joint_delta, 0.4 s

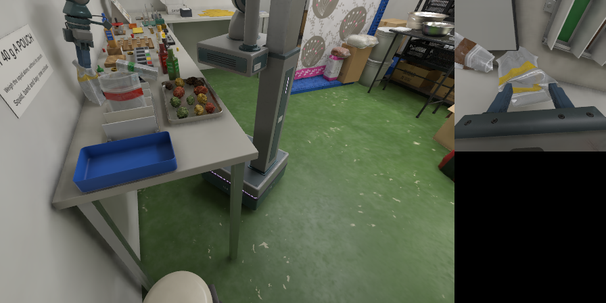R joints -47 59 40 71 -42 48 12, 311 648 971, 5 25 -97, -99 17 -1, 65. Torso joints 601. Base. Camera -575 931 1236, 46 -59 -66, -78 -62 0

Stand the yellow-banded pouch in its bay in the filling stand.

R475500496495501500520504 B500500500
